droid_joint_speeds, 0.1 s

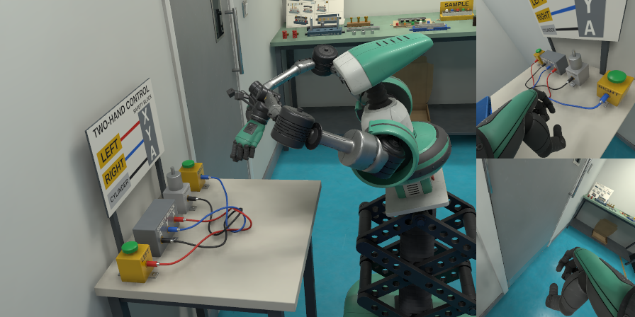R joints 135 38 -112 101 -102 102 -40, 586 -209 98, 25 5 -97, 18 -98 0, 14, tips 17 27 107, 17 68 108, 7 43 74, -10 40 66, -21 39 60. L joints 139 28 -106 106 86 -103 144, 536 96 126, 22 -12 -97, -36 -93 4, 13, tips 17 -27 106, 17 -67 108, 6 -43 74, -10 -40 66, -21 -39 59. Torso joints 142. Base. Camera 84 1609 892, 26 -86 -43, -96 -24 -12

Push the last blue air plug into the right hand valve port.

[0.01, 0.01, 0.01, 0.00, 0.00, 0.01, -0.01, 0.86, 0.000, 0.000, 0.000, 0.000, 0.000, 0.000, 0.000, 0.000, 0.000, 0.000, 0.000, 0.000, 0.000, 0.000, 0.000, 0.26, 0.03, -0.11, 0.21, 0.15, 0.06, -0.04, 0.86, 0.000, 0.000, 0.000, 0.000, 0.000, 0.000, 0.000, 0.000, 0.000, 0.000, 0.000, 0.000, 0.000, 0.000, 0.000, -0.004, 0.000, 0.000, 0.00]
